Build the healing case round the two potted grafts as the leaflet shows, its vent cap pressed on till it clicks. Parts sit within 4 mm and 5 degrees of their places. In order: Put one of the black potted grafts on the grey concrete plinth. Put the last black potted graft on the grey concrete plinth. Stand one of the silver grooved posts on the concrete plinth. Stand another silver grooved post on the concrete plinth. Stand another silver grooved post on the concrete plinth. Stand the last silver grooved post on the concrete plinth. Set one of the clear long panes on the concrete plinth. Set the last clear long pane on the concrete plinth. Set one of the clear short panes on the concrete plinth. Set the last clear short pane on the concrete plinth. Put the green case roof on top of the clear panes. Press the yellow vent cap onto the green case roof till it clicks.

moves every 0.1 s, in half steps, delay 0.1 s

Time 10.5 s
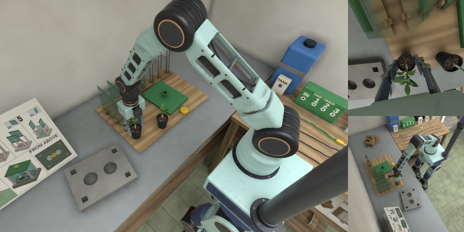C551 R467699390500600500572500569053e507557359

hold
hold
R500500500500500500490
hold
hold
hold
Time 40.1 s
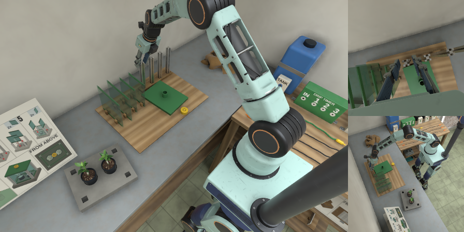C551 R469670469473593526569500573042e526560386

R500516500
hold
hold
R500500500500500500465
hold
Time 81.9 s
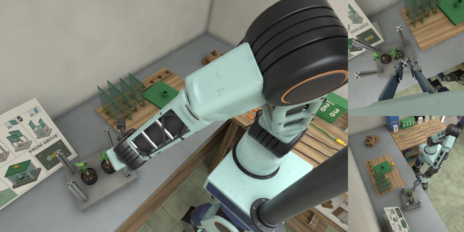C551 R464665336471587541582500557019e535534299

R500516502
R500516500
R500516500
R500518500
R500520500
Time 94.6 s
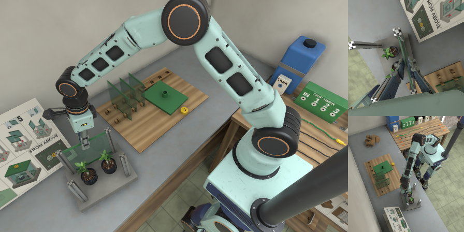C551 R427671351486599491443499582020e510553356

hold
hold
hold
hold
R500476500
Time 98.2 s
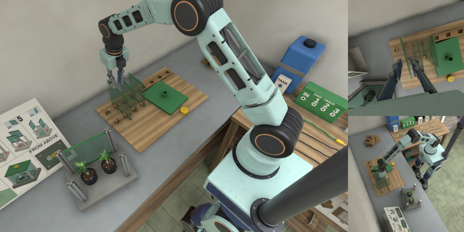C551 R445664426488599512569500572028e516555370

R497550490
R498552496
R500544498
R502530500
R500512498
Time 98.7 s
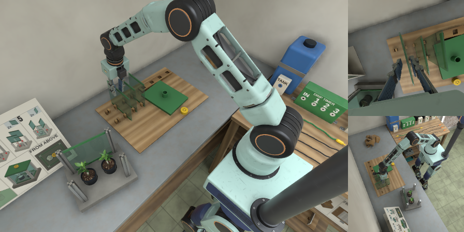C551 R445676425488599512569500572028e513560371

R500504500
hold
R500500500500500500472
hold
hold
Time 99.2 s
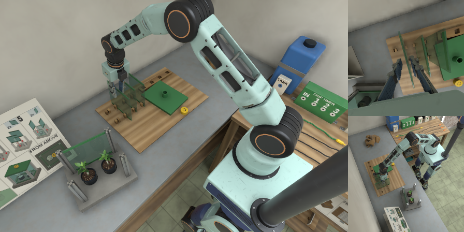C551 R445676424488599512569500572017e512560372

hold
hold
hold
hold
hold
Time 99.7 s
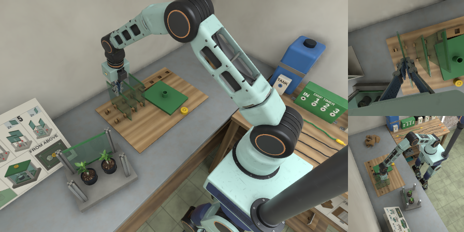C551 R445676424488599512569500572003e512560372

R500478500
R500454500
R500438496500498500500
R501436486500494500500
R500432460500484500500
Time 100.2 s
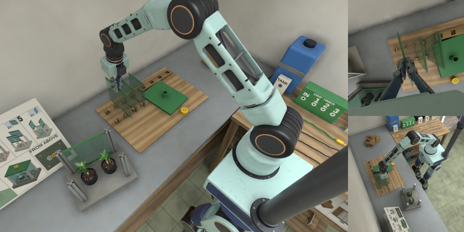C551 R445665423487598512568500574003e516554369

R499428434500474500500
R500428420500468500500
R500426416500466498500
R502428419500468498500
R500426418498468500500
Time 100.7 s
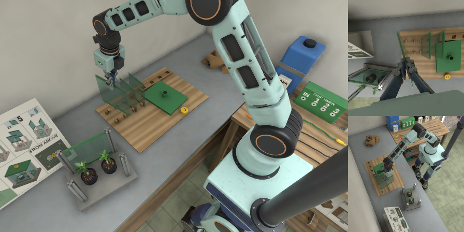C551 R445646403484598508545499589003e526540358

R500428416498466500500
R500428416500466498500
R500428416500466498500
R500432416498466500500
R499446412498466500500
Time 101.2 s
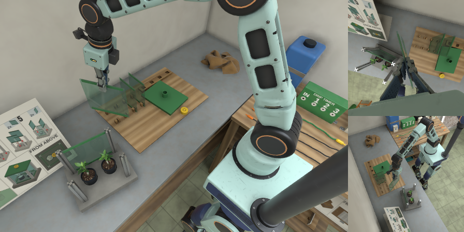C551 R445628382483598504518499598003e536530349

R499462408500464500500
R501480403500462500500
R501492403498462500500
R501498405498462498500
R501500407498462498500
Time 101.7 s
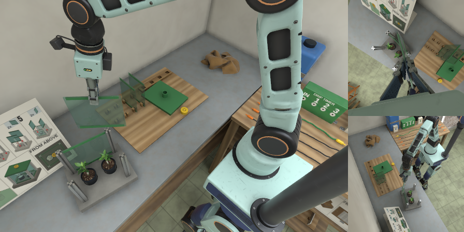C551 R446621354483599497479500598003e540527343

R499500406500464500500
R501500407500464500500
R501502405498462500500
R502506413498464500500
R500520440498476500500
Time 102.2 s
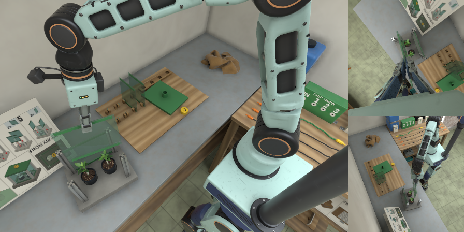C551 R446622329485599491447500585003e540527339

R499532470500488500500
R499524490
hold
hold
hold
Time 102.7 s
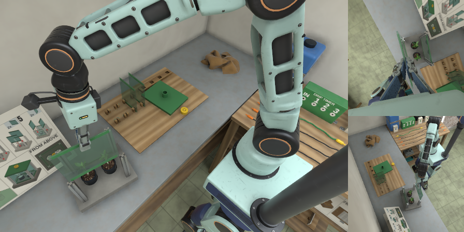C551 R446627325486599491443500582003e538528338

R500500502
hold
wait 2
R504504502
R508510503
R506514501
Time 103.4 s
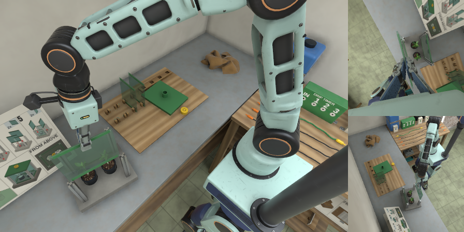C551 R447628326486599491443500582003e538527338

R504516500
R500520500
R500522500
R500528500
R500534500
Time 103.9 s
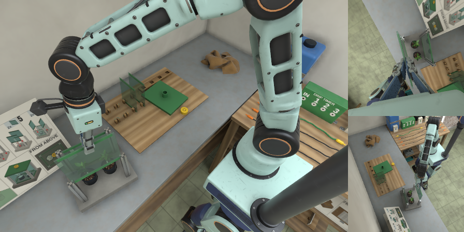C551 R447634326486599491443500582003e536528339

R502546500
R500556500
R500562498
R500562498
R502566498
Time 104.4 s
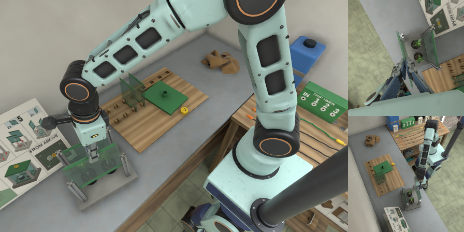C551 R447651325486599491443500582003e530532341

R502564500
R502564500
R500560500
R500552500
R500540500
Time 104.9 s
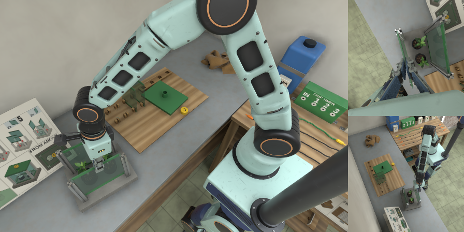C551 R447666325486599491443500582003e521538342

R502530500
R502520500
R502510500
hold
hold
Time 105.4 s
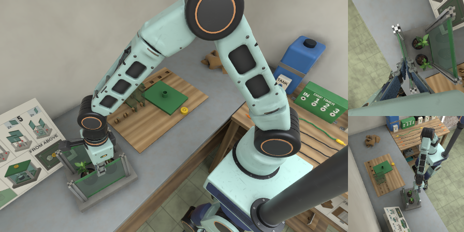C551 R447671325486599491443499582003e518540342

R500502500500500500514
hold
hold
hold
hold
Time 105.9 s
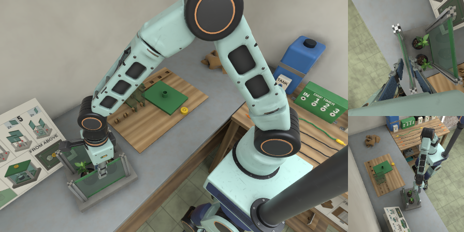C551 R447671325486599491443499582020e518540342

hold
hold
R500474500
R500448502
R502426516500506500500
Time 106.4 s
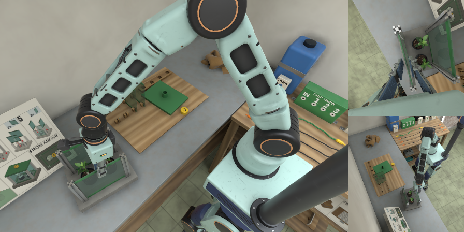C551 R447665325486599491443499582020e521538342

R501424534500512500503
R502448562500522500503
R507480590500532500504
R506498602500536500500
R506500604500538500500
